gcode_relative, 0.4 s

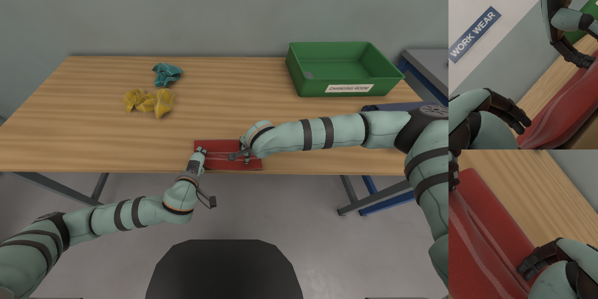R 456 -71 23, -14 -1 -99, 98 13 -14, 41, tips 13 13 105, 18 66 105, 4 66 105. L 433 72 30, 54 -7 -84, -83 12 -55, 31, tips 13 -17 105, 17 -61 105, 4 -61 105. Base. Head 0 48. Camera 147 0 533, 55 0 -84, 0 -100 0

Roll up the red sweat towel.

T1 G91 G1 X0.0 Y0.0 Z0.0 A0.0 B0.0 C0.0 S40.3
T2 G91 G1 X-3.9 Y1.1 Z-3.1 A0.0 B0.0 C0.0 S17.9
T2 M100 (thumb) 0.1 -5.5 0.1
T2 M100 (index) 0.0 4.6 0.0
T2 M100 (middle) 0.0 6.2 0.0
